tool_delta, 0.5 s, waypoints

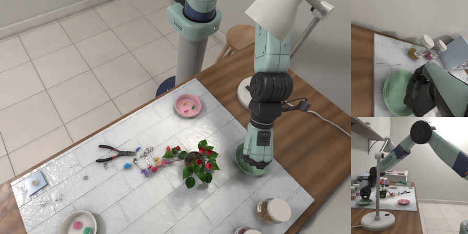R 258 578 178, 0 100 1, -2 1 -100, 0, tips 18 39 106, 20 51 108, 7 44 66, -10 42 58, -22 41 53. Camera 606, 3 88 48, 100 -4 0

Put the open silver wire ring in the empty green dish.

R501503500499500500500t500504498i500497499m500500500r501499501l500500500
